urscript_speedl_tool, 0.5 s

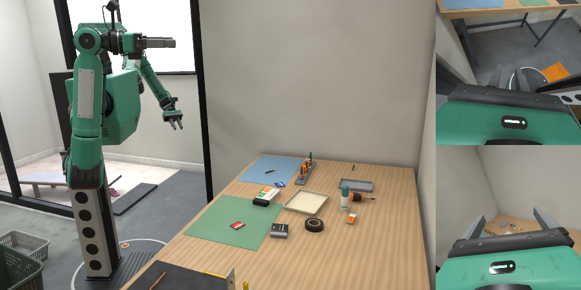R -132 8 964, 98 7 19, 18 5 -98, 110. L -262 488 1891, 37 57 -73, -87 -8 -49, 30. Base. Camera 641, -2 31 95, 100 6 0

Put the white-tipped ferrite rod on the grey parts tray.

speedl(in_tool([0.000, 0.001, 0.000, 0.00, 0.00, 0.00]), a=5) # right
rq_move(0) # right
speedl(in_tool([0.000, 0.000, 0.000, 0.00, 0.00, 0.00]), a=5) # left
rq_move(186) # left
set_base([0.033, -0.127, 0.021])
